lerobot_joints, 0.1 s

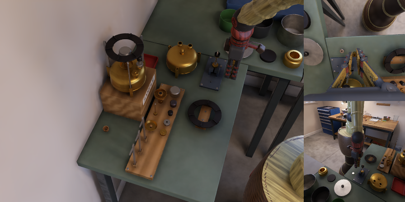R joints 27 15 37 94 0 34 -52, 503 -234 62, -1 0 -100, -43 90 1, 13. Torso joints 265. Camera 83 616 1162, 41 -40 -82, -71 -70 -2
{"j1.pos": 26.5, "j2.pos": 15.3, "j3.pos": 37.4, "j4.pos": 93.8, "j5.pos": 0.0, "j6.pos": 33.8, "j7.pos": -52.1, "grip.pos": 9, "t1.pos": 264.8}

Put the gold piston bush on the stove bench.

{"j1.pos": 26.5, "j2.pos": 17.2, "j3.pos": 38.8, "j4.pos": 93.3, "j5.pos": 0.0, "j6.pos": 30.6, "j7.pos": -52.0, "grip.pos": 5, "t1.pos": 264.9}
